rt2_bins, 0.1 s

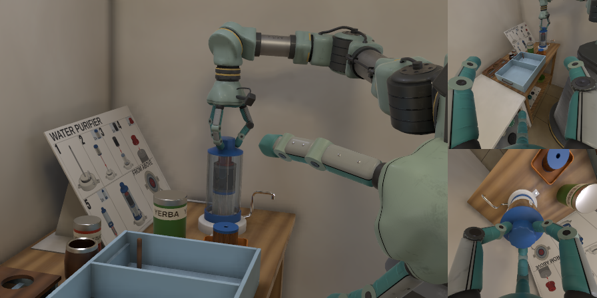R 118 -714 220, 0 1 -100, 91 -42 -1, 39, tips 0 -28 145, 24 13 145, -22 14 145. L 468 70 355, -13 -95 -28, -94 3 34, 142, tips 0 82 147, 71 -41 147, -71 -41 147. Base. Camera 781 390 498, -50 -84 -22, -86 50 4

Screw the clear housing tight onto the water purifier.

0 128 128 128 128 128 106 212 128 121 131 135 133 133 121 133 133 128 128 128 128 128 128 0 128 128 128 128 128 128 128 128 128 128 128 128
